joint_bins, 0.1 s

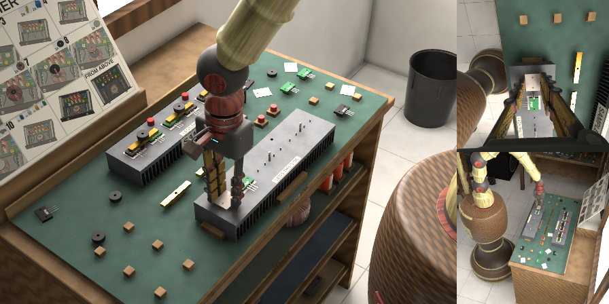R joints 34 7 38 106 0 29 110, 411 -252 84, 0 0 -100, 59 -81 0, 31. Torso joints 221. Base. Camera 616 502 890, -20 -72 -67, -96 28 -2

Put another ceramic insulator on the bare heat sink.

128 129 128 128 128 128 128 80 128 128 128 128
